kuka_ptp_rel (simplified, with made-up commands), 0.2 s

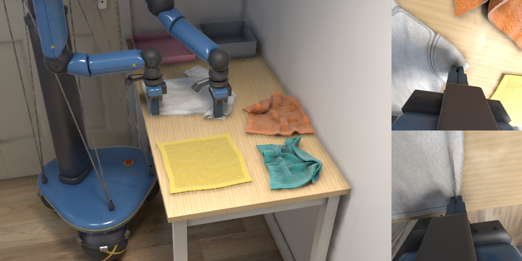R joints -23 -9 105 0 -96 -9, 357 -96 14, 0 0 -100, 53 -85 0, 4. L joints -26 40 35 0 -76 58, 582 -32 15, 0 0 -100, 53 -85 0, 5. Torso joints 721. Base. Camera 1038 -1524 1093, -27 75 -60, 94 34 0

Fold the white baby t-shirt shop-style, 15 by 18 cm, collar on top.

R: PTP_REL {A1 -0.40, A2 -0.02, A3 0.21, A4 -0.49, A5 -0.18, A6 0.35}
R: GRIP(5.1)
L: PTP_REL {A1 0.13, A2 -0.93, A3 2.34, A4 0.17, A5 -1.12, A6 -0.17}
L: GRIP(6.8)
